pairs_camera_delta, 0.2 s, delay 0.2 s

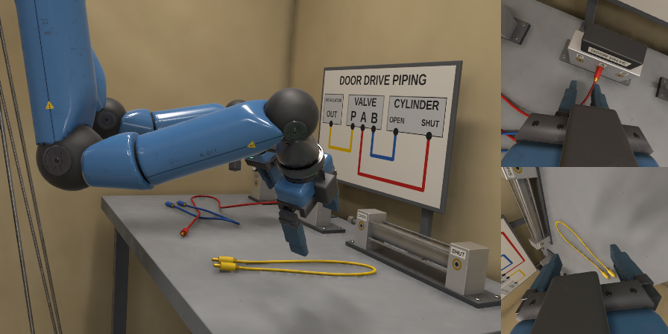R 105 94 862, 22 73 64, -56 64 -53, 94. L 68 45 1407, 44 78 45, 58 14 -81, 30. Base. Camera 321, 7 -99 -13

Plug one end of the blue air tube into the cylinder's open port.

R: position x=+4 y=+1 z=-5 rotation rx=-0.3 ry=+0.1 rz=+0.0 | L: position x=-81 y=-8 z=+26 rotation rx=+2.0 ry=-28.1 rz=-3.3 | base forward=+0 left=+0 turn_left=+0.0
